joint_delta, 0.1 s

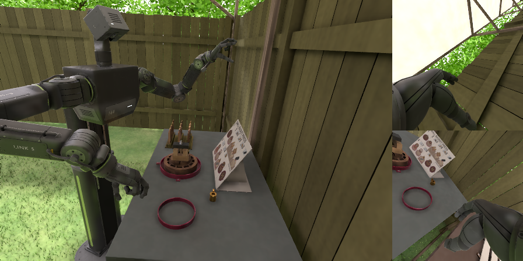R joints 93 90 -104 118 95 -44 -16, 433 -330 301, 0 0 -100, 76 65 1, 50, tips 13 8 105, 20 70 105, 5 71 105, -8 33 55, -17 32 50. L joints 25 60 15 121 51 -25 -7, 527 359 689, 99 3 -11, -11 44 -89, 81, tips 13 11 103, 20 -89 104, 5 -90 105, -8 -33 56, -18 -33 50. Torso joints 852. Base. Camera 773 -697 715, -34 86 -39, 92 39 5

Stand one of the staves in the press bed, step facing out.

R499500499500499502500499t500500500i500500500m500500500r500500500l499500499 L485389505504269642395500t500500500i500500500m500500500r500500500l500500501 T501 B500500500
